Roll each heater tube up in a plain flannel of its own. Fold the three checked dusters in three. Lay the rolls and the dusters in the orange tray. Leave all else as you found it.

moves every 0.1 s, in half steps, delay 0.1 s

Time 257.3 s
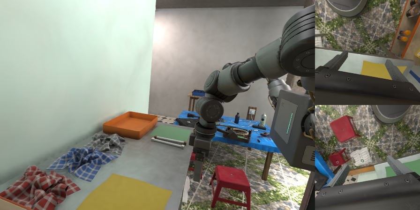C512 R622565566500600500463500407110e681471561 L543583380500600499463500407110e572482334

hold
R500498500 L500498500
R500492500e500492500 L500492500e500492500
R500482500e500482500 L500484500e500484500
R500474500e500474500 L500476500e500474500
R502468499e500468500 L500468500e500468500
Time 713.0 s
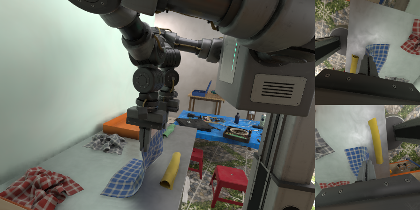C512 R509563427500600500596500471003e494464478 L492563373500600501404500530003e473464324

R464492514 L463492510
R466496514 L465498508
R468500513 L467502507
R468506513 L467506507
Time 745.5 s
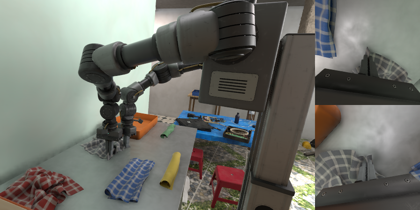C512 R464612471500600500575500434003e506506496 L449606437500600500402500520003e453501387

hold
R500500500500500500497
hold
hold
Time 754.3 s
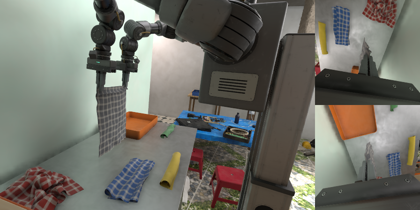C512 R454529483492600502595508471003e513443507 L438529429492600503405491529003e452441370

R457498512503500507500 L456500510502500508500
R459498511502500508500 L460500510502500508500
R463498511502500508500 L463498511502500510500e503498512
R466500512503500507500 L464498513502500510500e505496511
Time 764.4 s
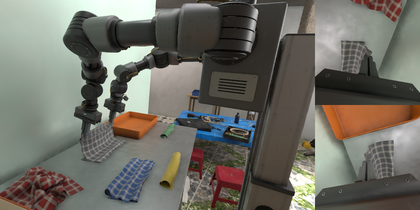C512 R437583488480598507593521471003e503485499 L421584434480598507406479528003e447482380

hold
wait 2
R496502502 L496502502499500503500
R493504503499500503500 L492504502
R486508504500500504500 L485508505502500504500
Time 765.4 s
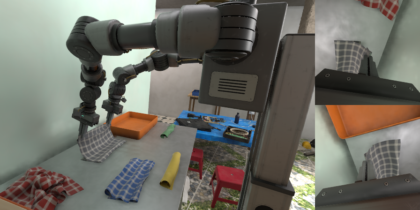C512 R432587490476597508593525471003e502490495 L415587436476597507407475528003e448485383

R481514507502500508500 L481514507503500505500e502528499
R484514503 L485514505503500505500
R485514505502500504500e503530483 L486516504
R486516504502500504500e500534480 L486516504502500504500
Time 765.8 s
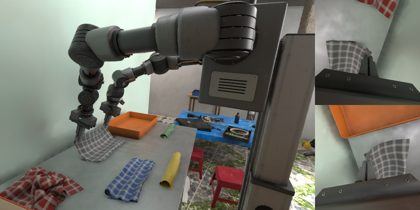C512 R428590491473596508592528472003e502493492 L412590437473596508408472528003e449489383

R489520505502500504500e500532480 L488518503502500504500
R488518503 L490516502500500504500
R490514502502500504500 L490514502
R494510501 L495510503501500502500
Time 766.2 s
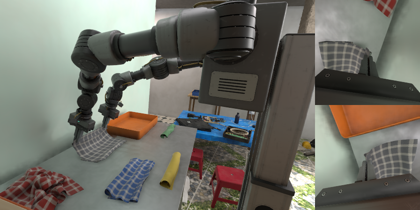C512 R426593492471595509591530472003e502500487 L409593438471595509409470528003e450492385

R496506502 L496508502
R500500500 L502500499
R505496497499500498500 L505494497499500498500
R512490497497500495500 L512490497498500496500
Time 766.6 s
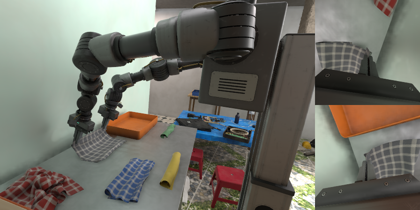C512 R425594492471595510591531472003e502501486 L409594438471595509409469528003e450494385

R518488496497500493500 L517490494497500495500
R520488495498500492500 L519490493498500492500
R520492495498500492500 L520492495498500492500
R521498492498500492500 L519496493497500493500
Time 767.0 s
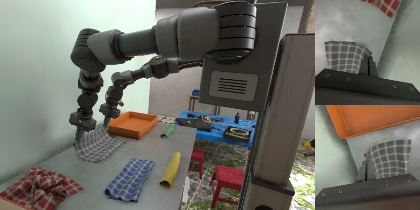C512 R429592490476597508593525472003e502498488 L413592437476597508407475528003e449491384

R521500492497500493500 L521500492497500493500
R523504493497500493500 L523504493498500492500
R522506496498500492500 L523508493498500492500
R523510493498500492500 L522510494498500492500
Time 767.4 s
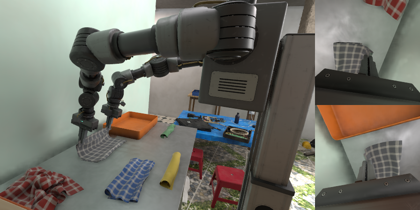C512 R434593489482598506594519471003e502497490 L418593435481598506406480528003e449492383

R521510492498500492500 L522508494497500493500
R520510495497500493500 L519510493497500493500
R517510494497500493500 L518510496497500493500
R516512497497500495500 L516512497498500492500
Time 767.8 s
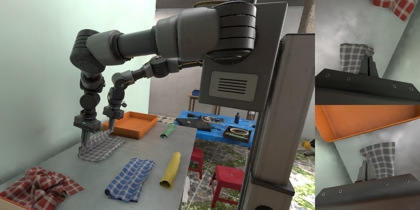C512 R438595488487599504595514471003e502498490 L422595434487599504405486529003e449493383

R515512495499500494500 L515512495499500494500
R515512495499500494500 L513512494499500494500
R513512494499500494500 L512512497497500495500
R512512497497500495500 L512512497497500495500
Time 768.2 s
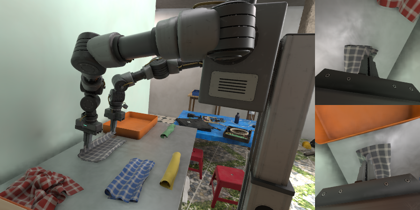C512 R441598487491600503595509471003e502500488 L424598433491600503405491529003e450495384

R512512497497500495500 L514512496497502495500
R512512497497500495500 L512512497497500495500
R512514497499500494500 L512514497499500494500
R512514497499500494500 L511514495499500494500
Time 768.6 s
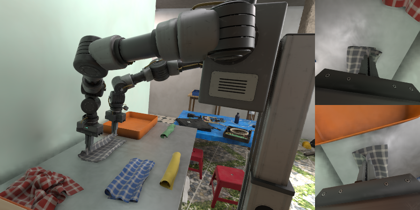C512 R443601486495600502595505471003e503503485 L427601433495600502404495529003e451497385

R511514495499500494500 L509514496497500495500
R510512498497500495500 L510512498497500495500
R509512500498500496500 L508512498
R506508499 L506508499498500496500
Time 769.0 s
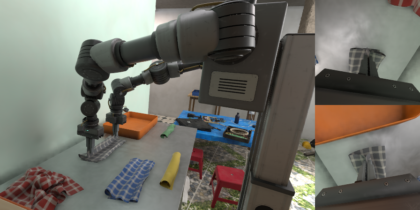C512 R445603486499600500596501471003e503506481 L429603432499600501404498529003e452499386

R504506498501500497500e501502493 L504506498
R502502499e499500494 L502502499
Re501500497
hold
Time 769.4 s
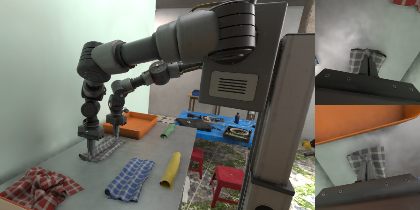C512 R446604485500600501596500471003e503507480 L429604432500600500404500529003e452500387

hold
hold
R504502500 L502502499
R505504497 L505504497
R505506497 L507506497
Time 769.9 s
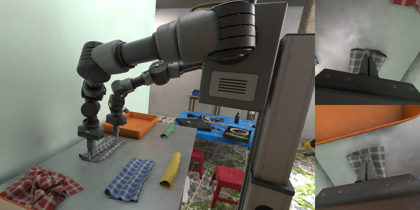C512 R446604485500600501596500471003e503507481 L429604432500600500404500529003e452500386

R508508498 L508508498
R508510498 L508510498
R506510499 L506510499
R504510498 L502510499
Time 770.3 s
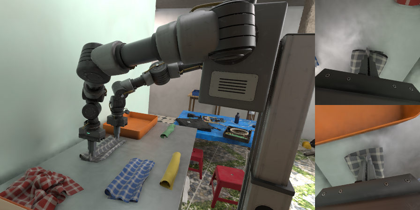C512 R447607485500600501596500471003e503507482 L431606431500600500404500529003e452501386

R500508500 L500510500
R498508501 L498510501
R496510502 L497508499
R496510502 L496508500
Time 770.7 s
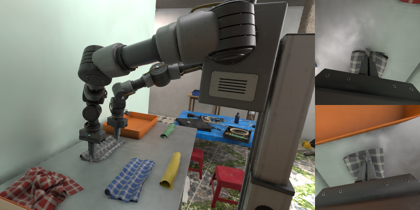C512 R447608485500600501596500471003e504509480 L431608431500600500404500529003e453503387

R497506499 L496508502
R497506499 L498506501
R498506501 L498506501
Re502500504
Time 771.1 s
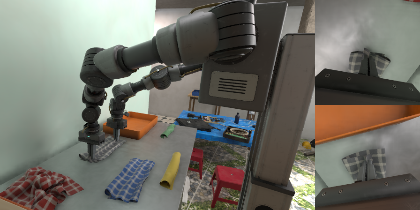C512 R447610485500600501596500471003e505512476 L430610431500600500404500529003e454504388

R500502500 L501504502
hold
hold
R500500500
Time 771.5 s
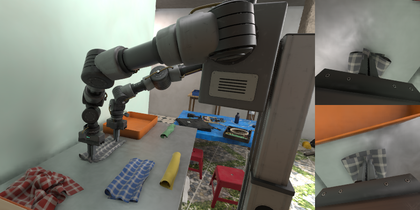C512 R446611485500600501596500471003e505513476 L430611432500600500404500529003e454505388

hold
hold
hold
R500500500500500500510 L500498500500500500510
R500500500500500500506 L502498499500500500506
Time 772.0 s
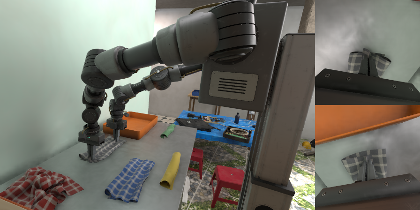C512 R446611485500600501596500471003e505513476 L430611432500600500404500529003e454505388

L502500499
hold
L500500500
hold
